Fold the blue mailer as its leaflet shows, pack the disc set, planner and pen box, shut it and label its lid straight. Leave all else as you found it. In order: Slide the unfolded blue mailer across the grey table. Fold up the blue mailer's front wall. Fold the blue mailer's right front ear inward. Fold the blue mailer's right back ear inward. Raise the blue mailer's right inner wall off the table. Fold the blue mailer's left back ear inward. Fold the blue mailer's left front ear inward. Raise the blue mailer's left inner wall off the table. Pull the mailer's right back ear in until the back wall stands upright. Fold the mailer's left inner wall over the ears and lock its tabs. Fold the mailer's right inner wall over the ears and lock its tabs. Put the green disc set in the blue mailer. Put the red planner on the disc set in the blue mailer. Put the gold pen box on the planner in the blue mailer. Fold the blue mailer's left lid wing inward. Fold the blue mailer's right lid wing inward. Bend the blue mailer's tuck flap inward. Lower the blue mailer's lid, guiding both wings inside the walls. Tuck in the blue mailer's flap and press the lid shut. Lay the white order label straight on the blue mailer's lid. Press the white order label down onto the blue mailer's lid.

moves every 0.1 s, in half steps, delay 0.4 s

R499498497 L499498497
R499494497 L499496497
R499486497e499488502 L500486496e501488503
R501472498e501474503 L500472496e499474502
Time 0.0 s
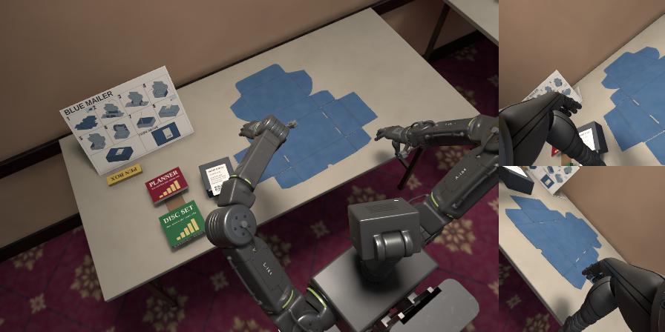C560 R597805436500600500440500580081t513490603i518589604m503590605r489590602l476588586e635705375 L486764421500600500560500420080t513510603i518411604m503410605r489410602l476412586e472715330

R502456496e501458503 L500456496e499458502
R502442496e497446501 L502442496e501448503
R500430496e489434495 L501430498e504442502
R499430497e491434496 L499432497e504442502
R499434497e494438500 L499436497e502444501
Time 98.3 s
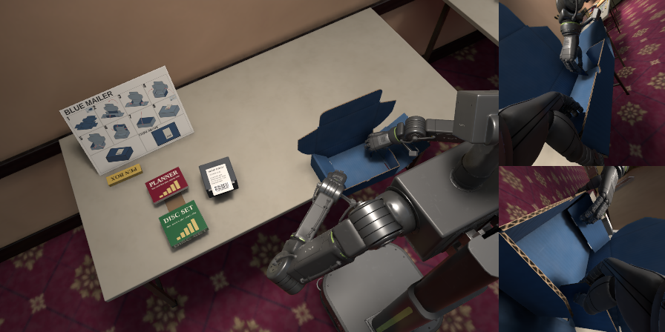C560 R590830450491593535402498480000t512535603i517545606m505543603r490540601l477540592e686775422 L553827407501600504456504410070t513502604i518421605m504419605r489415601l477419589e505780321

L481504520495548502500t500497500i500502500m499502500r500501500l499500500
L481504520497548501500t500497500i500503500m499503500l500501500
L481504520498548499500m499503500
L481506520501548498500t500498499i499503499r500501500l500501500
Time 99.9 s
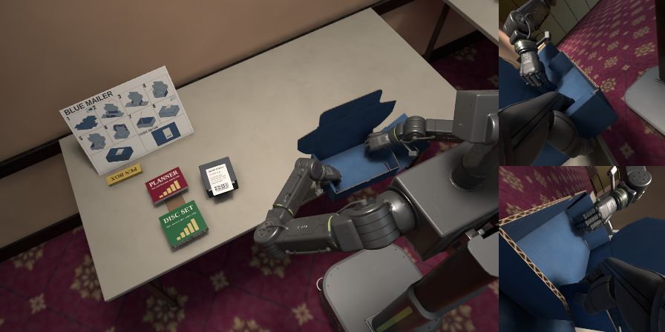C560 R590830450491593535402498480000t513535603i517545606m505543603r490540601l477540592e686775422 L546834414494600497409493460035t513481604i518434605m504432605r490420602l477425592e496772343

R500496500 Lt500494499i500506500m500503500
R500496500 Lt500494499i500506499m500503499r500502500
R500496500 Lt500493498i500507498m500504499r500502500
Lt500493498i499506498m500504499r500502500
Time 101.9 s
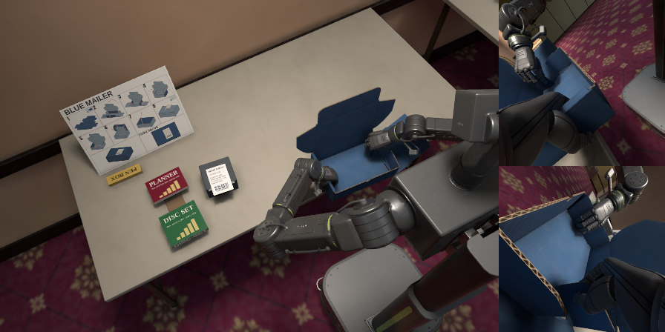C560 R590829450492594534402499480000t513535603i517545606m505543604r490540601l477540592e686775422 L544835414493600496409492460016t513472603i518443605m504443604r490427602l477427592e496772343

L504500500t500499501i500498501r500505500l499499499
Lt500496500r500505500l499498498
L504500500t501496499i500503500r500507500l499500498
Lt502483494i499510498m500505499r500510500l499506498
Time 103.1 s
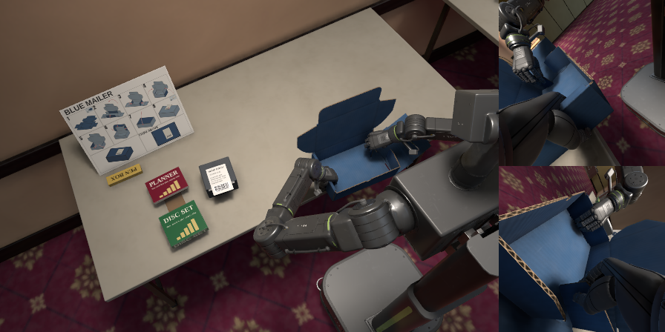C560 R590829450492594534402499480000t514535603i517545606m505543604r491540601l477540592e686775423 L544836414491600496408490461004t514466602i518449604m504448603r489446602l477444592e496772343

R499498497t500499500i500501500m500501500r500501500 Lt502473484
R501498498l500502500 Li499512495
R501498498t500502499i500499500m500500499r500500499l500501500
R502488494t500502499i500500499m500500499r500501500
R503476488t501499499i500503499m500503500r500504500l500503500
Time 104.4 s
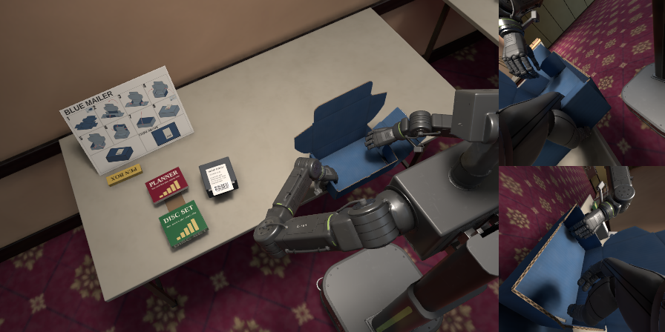C560 R592818447492594533402498481037t513514604i517565605m504563605r490560602l476563592e689772423 L544835414492600496408491461003t514464602i517448604m503448603r490449602l477447592e496772343

R600426535486508518500l500503499 L469500533
R598432547485510520500r500501500 L463498537502496501500t500474486m501508497r500504499
R588452569485512520500 L462498540502496501500
R574474593485514520500 L462498540500494500500
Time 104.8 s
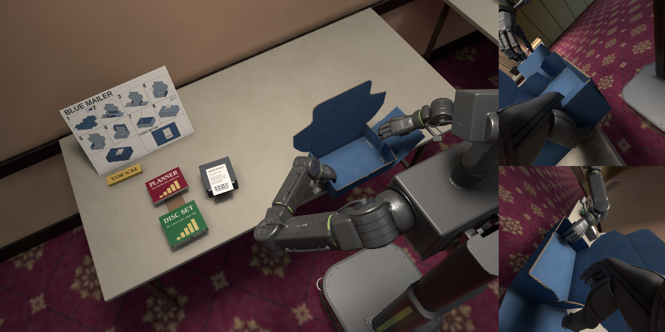C560 R605806450486595528402490485061t513502604i517576605m503576606r490576602l477575592e702757423 L543835416492600496409491461003t514464602i517448604m503448603r490449602l477448592e496772344

R558500611485514520500 L461500542500494500500
R544520618485514520500 L461500542500494500500
R536544608485512522500 L462500540
R529568592486512523500 L463498537502496501500
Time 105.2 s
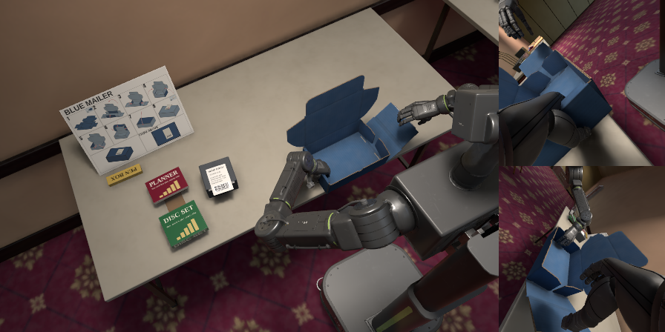C560 R619796457477595520403478490062t513502605i517576605m503576606r490577602l477578591e713734421 L537835422492600496409491459003t513465603i517448604m504449603r489449602l477448592e497772347

R522592563486512523500 L470498531502496501500t500474485m500508496r501505498
R516610535485512520500 L476498521
R511620511486512518500 L487498512
R508620497487510516500
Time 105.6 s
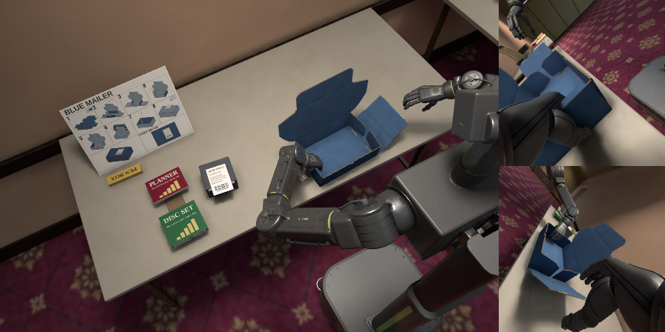C560 R626800475468594514405467499062t513502605i517576605m503576606r490577602l477578591e711739421 L531835429492600495411491456003t513465603i517448604m504449603r489449602l477448592e498772352

R506600492490508513500
R504574491492506508500
R501544492496504505500 L499500497
hold
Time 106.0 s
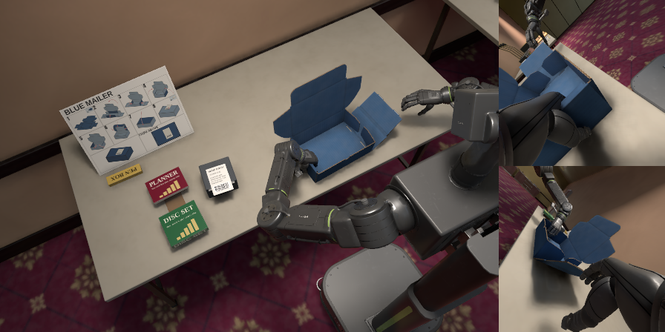C560 R629819481457590508411456509062t513502605i517576605m503576606r490577602l477578591e703759420 L528835432492600495411491455003t513465603i517448604m504449603r490449602l477448592e499771355

hold
Lt499475485i500515494
hold
hold
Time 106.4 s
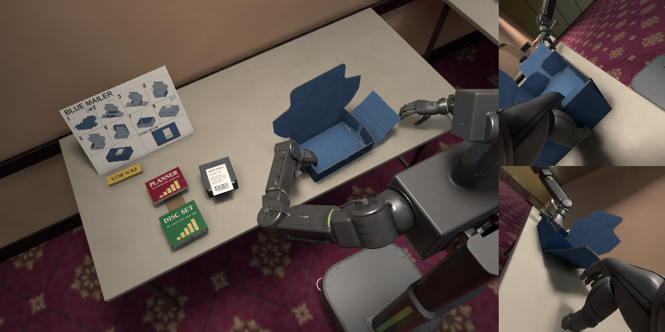C560 R629828480453588506413453513062t513502605i517576605m503576606r490577602l477578591e699766419 L527835433492600496411491455003t513465603i517448604m504449603r490450602l477448592e499771355

hold
Lt499475486m500509495
L500498496
R498496499
L500498496
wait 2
Lt499479489i500513495m501508496r500504498
L499498497t499491496i500505498m500503498r500502499
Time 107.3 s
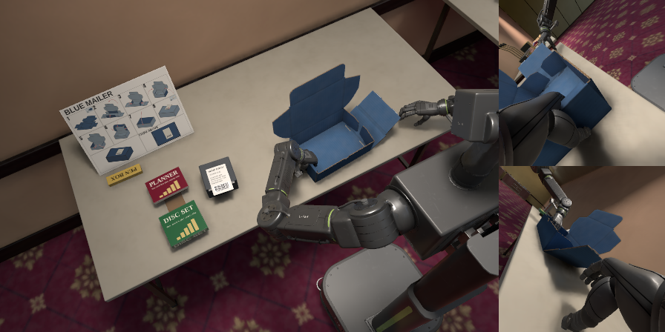C560 R629829480453588506413453513062t513502605i517576605m503576606r490577602l477578591e699766419 L527835432492600495411491455003t513465603i517448604m503449603r490450602l477448592e499771355

Lt500501500i500499500m500499500r500499500
Lt500501500i500499500l500499500
L499500497t500501500i500498500m500498500r500498500l500497500
Lt500501500i500498500m500498500r500497500l500496500
hold
L497500497t499501500i500499500m500499500l500499500
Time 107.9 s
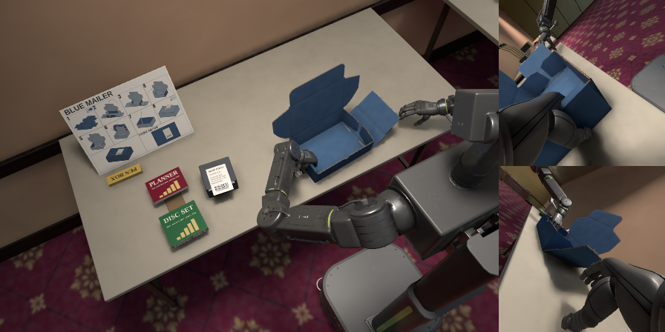C560 R629829480453588506413453513062t513502605i517576605m503576606r490577602l477578591e699766419 L527835432492600495411491455006t513466603i517447604m503448603r489449602l477448592e499771355

L497502497
L495506496501498498500
L495510496502496496500
L497514497504492491500i500501500
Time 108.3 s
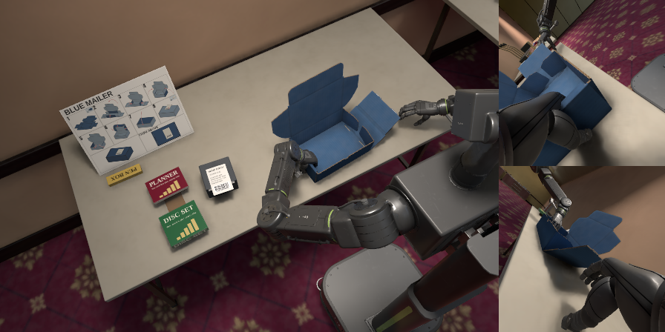C560 R629829480453588506413453513062t513502605i517576605m503576606r490577602l477578591e699766419 L527835432492600496411491455010t513468603i517444605m503445603r489446602l477445592e499771355

L497520497505490489500
L497522497505490487500m500501500
L495524496505490489500
Lt500498499
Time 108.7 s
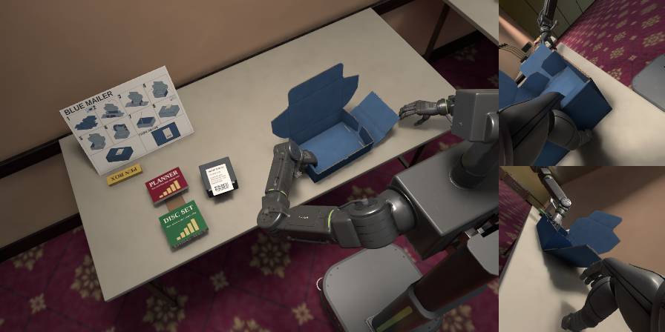C560 R629829480453588506413453513062t513502605i517576605m503576606r490577602l477578591e699766419 L527836432493600496412492454012t513469603i517444605m503445603r489446602l477445592e499771355

hold
Lt500497499
hold
Lt500496499
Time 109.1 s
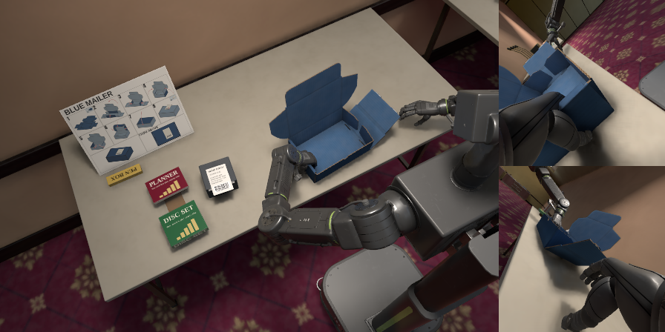C560 R629829480453588506413452513062t513502605i517576605m503576606r490577602l477578591e698766419 L527836432498600501414499449013t513470604i517445605m503445603r489446602l477445592e499773352

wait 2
L496518494494500498500t500495498
L496514494494500500500
L496504494490498503500t500495498e496490509
L496494494489498506500t500502501i501500501m500497502l500501500
L498490495491498507500t500502501
L501490498t501489496i500507498m501502500r500502499
